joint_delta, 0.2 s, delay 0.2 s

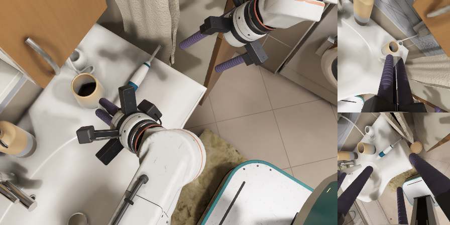R joints 104 72 99 137 60 95 26, 499 -195 221, 46 20 -87, 24 -97 -10, 96. L joints 116 39 78 127 33 87 121, 601 36 225, 75 -13 -65, 47 -59 65, 10. Torso joints 645. Camera 385 134 912, 14 -22 -96, -84 -54 0

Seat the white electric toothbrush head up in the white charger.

R441368463456355548728492 L506522496510488500501490
